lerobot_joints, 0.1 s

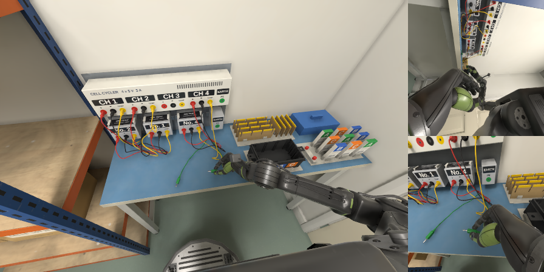R joints 18 53 -52 127 18 -50 99, 394 -109 54, 7 64 -76, 97 -23 -10, 0, tips 15 36 124, 16 57 126, 7 45 63, -10 42 57, -22 42 51. L joints -45 13 12 76 145 -105 -17, 69 212 48, -6 -75 66, -96 22 15, 10, tips 15 -34 125, 21 -59 126, 4 -59 126, -13 -60 122, -28 -62 109. Torso joints 445. Base. Head -9 49. Camera 95 -12 611, 65 -10 -75, -15 -99 0
{"right_j1.pos": 18.3, "right_j2.pos": 53.4, "right_j3.pos": -52.4, "right_j4.pos": 126.9, "right_j5.pos": 17.7, "right_j6.pos": -50.3, "right_j7.pos": 98.6, "right_grip.pos": 0, "right_thumb_x.pos": 14.9, "right_thumb_y.pos": 36.2, "right_thumb_z.pos": 124.4, "right_index_x.pos": 15.9, "right_index_y.pos": 56.9, "right_index_z.pos": 125.5, "right_middle_x.pos": 6.7, "right_middle_y.pos": 44.7, "right_middle_z.pos": 63.4, "right_ring_x.pos": -10.3, "right_ring_y.pos": 41.6, "right_ring_z.pos": 56.7, "right_little_x.pos": -21.8, "right_little_y.pos": 41.5, "right_little_z.pos": 51.5, "left_j1.pos": -44.6, "left_j2.pos": 12.6, "left_j3.pos": 12.3, "left_j4.pos": 75.8, "left_j5.pos": 144.6, "left_j6.pos": -104.6, "left_j7.pos": -17.4, "left_grip.pos": 10, "left_thumb_x.pos": 15.1, "left_thumb_y.pos": -34.1, "left_thumb_z.pos": 124.6, "left_index_x.pos": 21.0, "left_index_y.pos": -58.9, "left_index_z.pos": 125.6, "left_middle_x.pos": 4.1, "left_middle_y.pos": -59.3, "left_middle_z.pos": 125.6, "left_ring_x.pos": -12.5, "left_ring_y.pos": -60.3, "left_ring_z.pos": 121.8, "left_little_x.pos": -27.6, "left_little_y.pos": -61.8, "left_little_z.pos": 109.4, "t1.pos": 444.6, "forward.pos": 0.0, "left.pos": 0.0, "turn_left.pos": 0.0, "pan.pos": -8.6, "tilt.pos": 48.6}

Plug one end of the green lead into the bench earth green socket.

{"right_j1.pos": 17.4, "right_j2.pos": 53.6, "right_j3.pos": -47.0, "right_j4.pos": 130.1, "right_j5.pos": 20.5, "right_j6.pos": -62.2, "right_j7.pos": 110.3, "right_grip.pos": 0, "right_thumb_x.pos": 16.9, "right_thumb_y.pos": 55.2, "right_thumb_z.pos": 117.4, "right_index_x.pos": 18.9, "right_index_y.pos": 38.9, "right_index_z.pos": 118.5, "right_middle_x.pos": 6.6, "right_middle_y.pos": 44.7, "right_middle_z.pos": 63.2, "right_ring_x.pos": -10.3, "right_ring_y.pos": 43.6, "right_ring_z.pos": 55.7, "right_little_x.pos": -21.4, "right_little_y.pos": 41.6, "right_little_z.pos": 51.3, "left_j1.pos": -44.6, "left_j2.pos": 12.6, "left_j3.pos": 12.3, "left_j4.pos": 75.9, "left_j5.pos": 144.7, "left_j6.pos": -104.5, "left_j7.pos": -17.3, "left_grip.pos": 10, "left_thumb_x.pos": 15.2, "left_thumb_y.pos": -34.2, "left_thumb_z.pos": 124.6, "left_index_x.pos": 21.0, "left_index_y.pos": -58.9, "left_index_z.pos": 125.6, "left_middle_x.pos": 4.1, "left_middle_y.pos": -59.3, "left_middle_z.pos": 125.7, "left_ring_x.pos": -12.5, "left_ring_y.pos": -60.2, "left_ring_z.pos": 121.9, "left_little_x.pos": -27.5, "left_little_y.pos": -61.4, "left_little_z.pos": 109.4, "t1.pos": 444.3, "forward.pos": 0.1, "left.pos": 0.1, "turn_left.pos": 0.0, "pan.pos": -8.5, "tilt.pos": 48.6}
